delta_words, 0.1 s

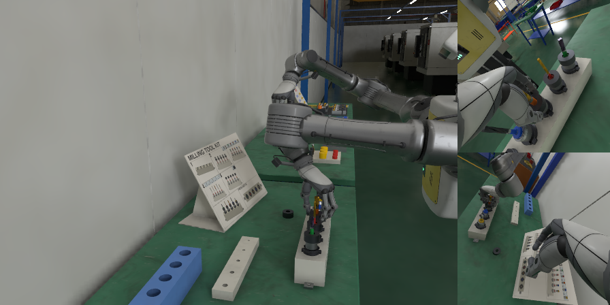R 212 272 1548, 0 100 0, -65 0 -76, 8, tips 17 34 123, 18 68 124, 7 47 80, -11 43 71. L 258 499 1144, 0 100 0, -72 0 70, 37, tips 14 -23 134, 26 -76 136, 5 -74 135, -11 -46 60. Base. Camera 627, -1 25 97, 100 2 0

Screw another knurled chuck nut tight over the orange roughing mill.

R right 0 open 1t500500500i499500500m500500500r500500500 L right 0 tipaway 0 open 3t500502500i500496500m500497500r500500500 B500500500
